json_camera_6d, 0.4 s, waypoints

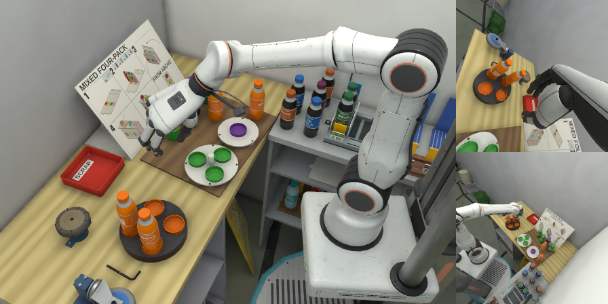R -159 -26 1167, -20 47 86, -83 38 -41, 50, tips 21 31 176, 34 102 178, 9 102 178, -14 57 94, -30 55 84. Camera 1125, 0 -67 -74
{"arm": {"position": [-0.159, -0.026, 1.167], "rotation": [0.521, 0.795, -0.311, -0.829, 0.385, -0.405], "gripper": 0.050, "thumb": [0.021, 0.031, 0.176], "index": [0.034, 0.102, 0.178], "middle": [0.009, 0.102, 0.178], "ring": [-0.014, 0.057, 0.094], "little": [-0.030, 0.055, 0.084]}}

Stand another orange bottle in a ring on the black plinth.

{"arm": {"position": [-0.113, -0.130, 1.272], "rotation": [0.347, 0.868, -0.356, -0.926, 0.257, -0.275], "gripper": 0.050, "thumb": [0.021, 0.032, 0.177], "index": [0.034, 0.102, 0.178], "middle": [0.009, 0.103, 0.178], "ring": [-0.014, 0.058, 0.093], "little": [-0.030, 0.056, 0.084]}}
